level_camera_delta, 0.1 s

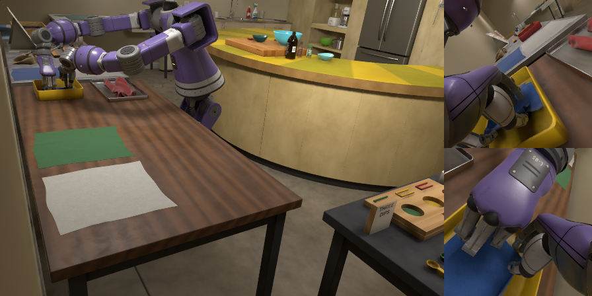R -754 482 1604, -17 96 20, 50 26 -83, 26, tips 15 26 124, 23 67 125, 6 67 125, -10 40 66. L -684 483 1643, -16 97 20, 50 26 -83, 27, tips 15 -26 124, 24 -68 125, 6 -68 125, -10 -40 66. Base. Camera 1409, 3 41 91, 100 -8 0

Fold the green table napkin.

R501497499500500500501t500500500i500500500m500501500r500500500 L501497498500500500501t500500500i500499500m500500500r500500500 B500500500
